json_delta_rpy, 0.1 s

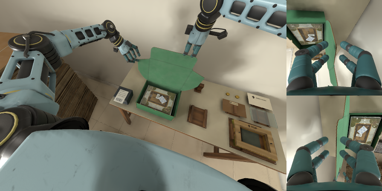R 601 -66 430, 31 -2 -95, -95 6 -31, 25, tips 19 -21 131, 19 21 131, -19 21 131, -19 -21 131. L 615 234 301, 22 -57 -79, 97 8 21, 25, tips 19 20 131, 19 -21 131, -19 -21 131, -19 20 131. Base. Camera 119 22 730, 47 15 -87, 31 -95 0

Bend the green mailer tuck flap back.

{"right": {"position": {"x": 0.2, "y": -0.1, "z": -0.3}}}
